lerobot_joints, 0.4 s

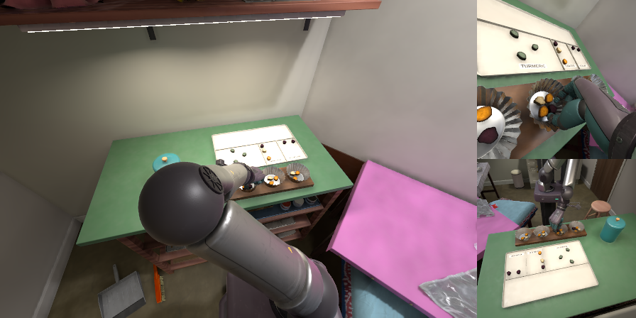R joints -71 40 -57 123 -2 14 67, 463 79 33, 0 0 -100, 79 -61 0, 14, tips 15 26 125, 15 68 126, 7 43 73, -10 41 66, -22 40 59. Torso joints 647. Base. Camera 20 151 691, 67 -3 -74, -5 -100 0
{"j1.pos": -71.3, "j2.pos": 39.7, "j3.pos": -56.6, "j4.pos": 123.4, "j5.pos": -2.4, "j6.pos": 14.1, "j7.pos": 66.9, "grip.pos": 14, "thumb_x.pos": 15.2, "thumb_y.pos": 26.3, "thumb_z.pos": 124.8, "index_x.pos": 15.5, "index_y.pos": 67.5, "index_z.pos": 126.0, "middle_x.pos": 6.7, "middle_y.pos": 42.8, "middle_z.pos": 73.2, "ring_x.pos": -10.1, "ring_y.pos": 40.6, "ring_z.pos": 65.9, "little_x.pos": -21.9, "little_y.pos": 40.3, "little_z.pos": 58.6, "t1.pos": 647.0, "forward.pos": 0.0, "left.pos": 0.0, "turn_left.pos": 0.0}

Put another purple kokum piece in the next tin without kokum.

{"j1.pos": -74.2, "j2.pos": 35.9, "j3.pos": -60.5, "j4.pos": 122.9, "j5.pos": -4.2, "j6.pos": 18.1, "j7.pos": 65.8, "grip.pos": 19, "thumb_x.pos": 15.2, "thumb_y.pos": 23.3, "thumb_z.pos": 123.8, "index_x.pos": 15.5, "index_y.pos": 70.5, "index_z.pos": 125.0, "middle_x.pos": 6.7, "middle_y.pos": 43.3, "middle_z.pos": 74.1, "ring_x.pos": -10.1, "ring_y.pos": 40.6, "ring_z.pos": 66.0, "little_x.pos": -20.9, "little_y.pos": 39.3, "little_z.pos": 59.4, "t1.pos": 647.1, "forward.pos": 0.1, "left.pos": 0.0, "turn_left.pos": 0.0}
